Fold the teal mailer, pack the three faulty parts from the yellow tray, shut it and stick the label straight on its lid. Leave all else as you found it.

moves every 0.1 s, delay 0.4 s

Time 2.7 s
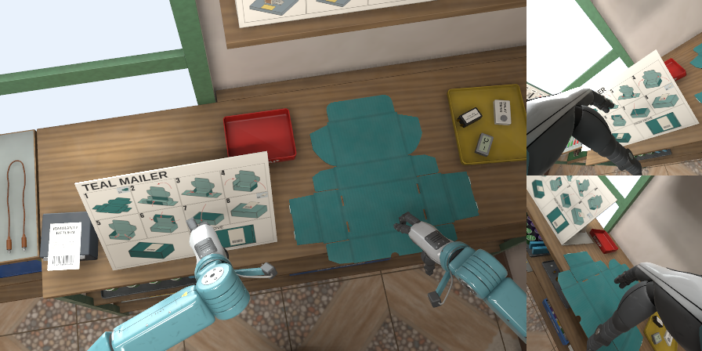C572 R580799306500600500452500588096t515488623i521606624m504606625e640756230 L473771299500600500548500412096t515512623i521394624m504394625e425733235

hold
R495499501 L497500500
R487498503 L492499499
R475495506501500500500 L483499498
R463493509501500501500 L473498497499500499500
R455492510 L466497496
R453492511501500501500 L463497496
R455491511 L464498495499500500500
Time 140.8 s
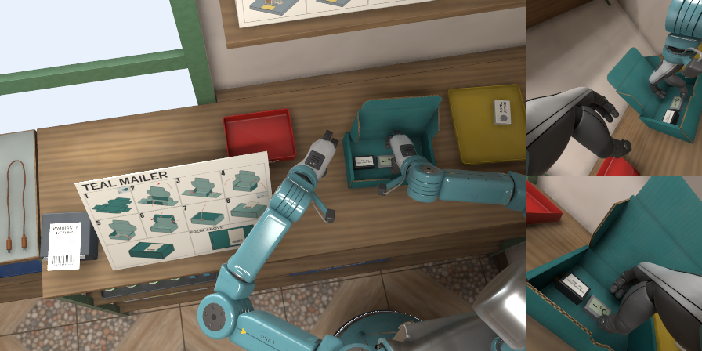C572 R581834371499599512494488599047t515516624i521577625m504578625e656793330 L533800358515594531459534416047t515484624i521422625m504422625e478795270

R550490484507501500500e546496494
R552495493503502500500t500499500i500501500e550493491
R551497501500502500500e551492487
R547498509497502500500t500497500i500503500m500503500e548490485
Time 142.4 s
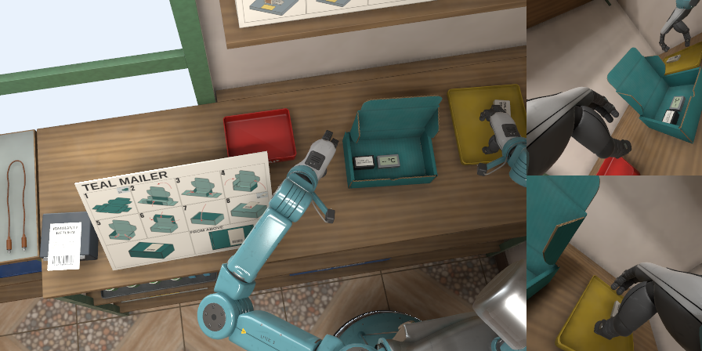C572 R638818382499598521503479598065t515507624i521587625m504587625e705781318 L533800358515594531459534416047t515484624i521422625m504422625e478795270

R526501531493503500500t500495500i500505500m500505500
R521508526494502500500
R515519518496501500500t500496500i500503500m500504500
R508527510498501500500
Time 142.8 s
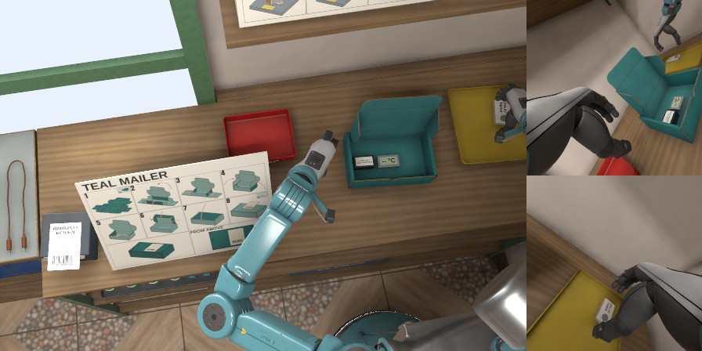C572 R648818393500599511507489599074t515503624i521591625m504591625e705778319 L533800358515594531459534416047t515484624i521422625m504422625e478795270

R504527504
R501520501
R500510500
hold
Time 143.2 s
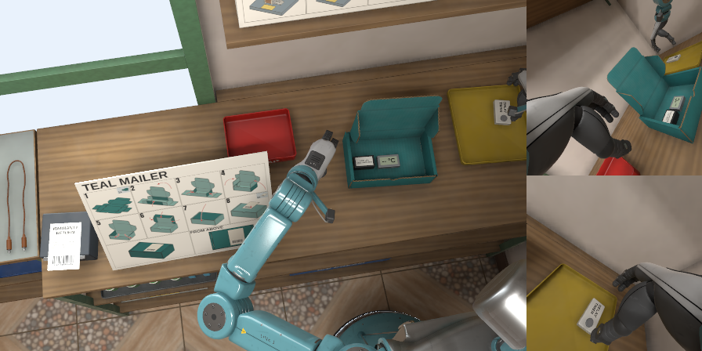C572 R658820405500600501510499599084t515497624i521596625m504596625e701778322 L533800358515594531459534415047t515484624i521422625m504422625e478795270

hold
R500503500
R501507500500499500500
R501513500500498500500
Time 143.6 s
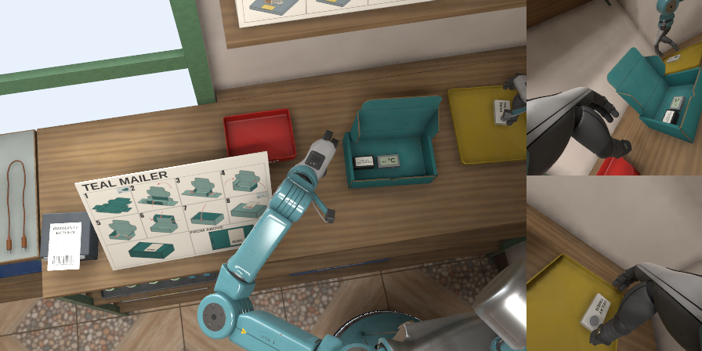C572 R659830406500600500511500599088t515495624i522597625m504598625e700781322 L533800358515594531459534416047t515484624i521422625m504422625e478795270

R502518499500498500500
R502520499500498500500
R502519500500498500500
R501515500500498500500e500502499
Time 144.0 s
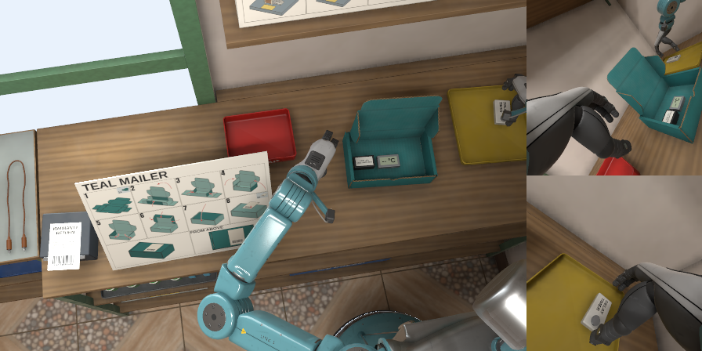C572 R659831406500600500510500599088t515495624i522597625m504598625e700782322 L533800358515594531459534416047t515484624i521422625m504422625e478795270

R501510500
hold
R500502499
hold
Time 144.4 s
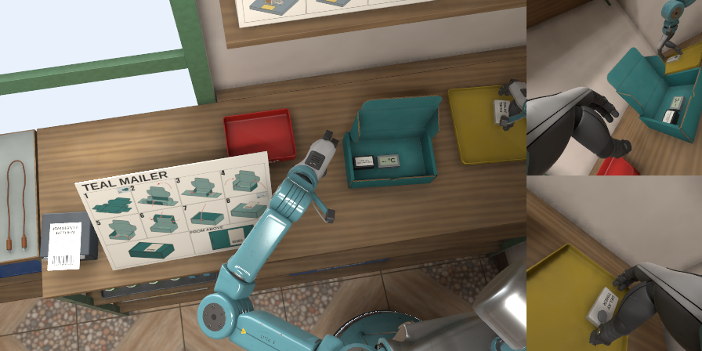C572 R660839406500600500507500600088t515495624i522597625m504598625e699785321 L533800358515594531459534416047t515484624i521422625m504422625e478795270

Rt501503500i500498500m500499500
Rt501510501i499493501m500497500
Rt500503500i500498500m500499500
Rt500510501i500493501m500495500
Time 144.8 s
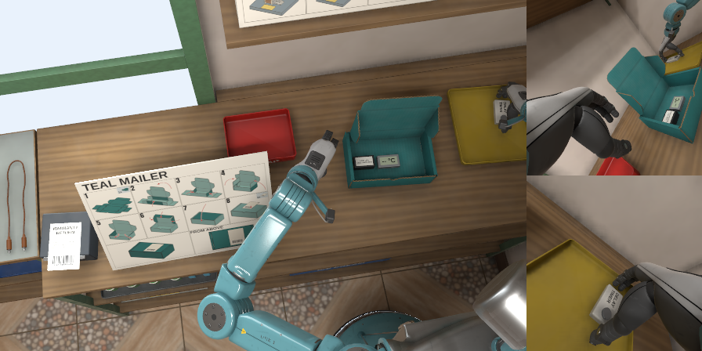C572 R660842406500600500506500600088t515495624i522597625m504598625e700785321 L533800358515594531459534416047t515484624i521422625m504422625e478795270

Rt500500499i500500499m500498500
Rt500503500i500498500
Rt500510500i500494500m500496500
Rt500498500i500501500m500499500
Rt500498500i500501500
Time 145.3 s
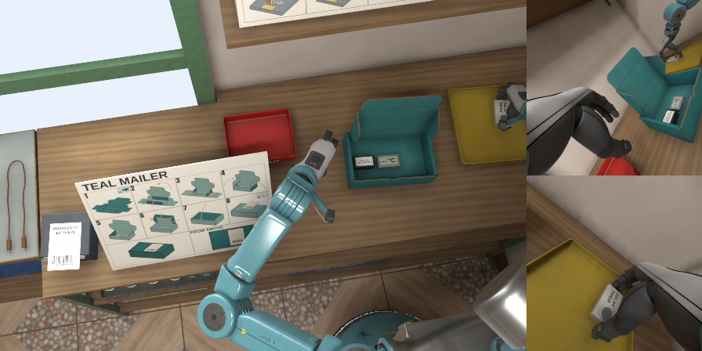C572 R660842406500600500506500600078t515502625i521593626m504596625e700785321 L533800358515594531459534416047t515484624i521422625m504422625e478795270

Rt500503500i500497500m500499500
Rt500512500i500492500m500497500
Rt501520499i499487500m500494500
Rt501517499
